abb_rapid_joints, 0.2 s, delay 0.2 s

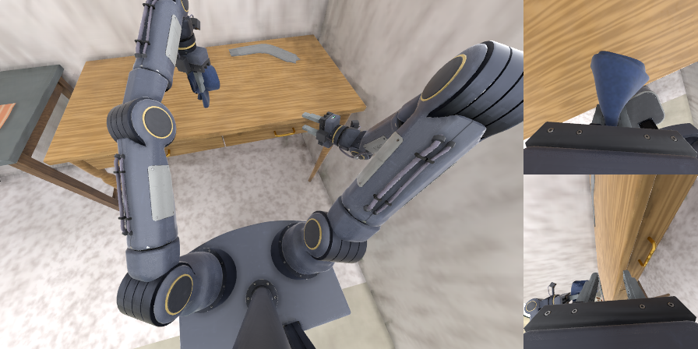R joints 17 18 -27 125 98 63 -65, 469 -306 853, 85 46 -26, -23 -12 -97, 45. L joints -22 64 6 15 -24 108 -15, 623 47 956, 0 0 -100, -56 -83 0, 13. Torso joints 349. Base. Camera 36 -18 1344, 46 -12 -88, -26 -97 0
T_ROB_R: MoveAbsJ [17.1,17.7,-27.4,125.1,97.6,62.9,-65.3], vmax, fine, tool0;
T_ROB_R: g_MoveTo 44.6;
T_ROB_L: MoveAbsJ [-22.5,63.6,5.6,15.1,-24.5,108.4,-15.1], vmax, fine, tool0;
T_ROB_L: g_MoveTo 13.1;
Set_torso [348.7];
Set_base [0.0,0.0,0.0];

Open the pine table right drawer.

T_ROB_R: MoveAbsJ [22.2,36.3,-24.4,123.3,108.5,71.0,-81.1], vmax, fine, tool0;
T_ROB_L: MoveAbsJ [-22.5,63.5,5.6,15.2,-24.5,108.4,-15.0], vmax, fine, tool0;
T_ROB_L: g_MoveTo 7.3;
Set_base [-0.1,-0.1,0.0];
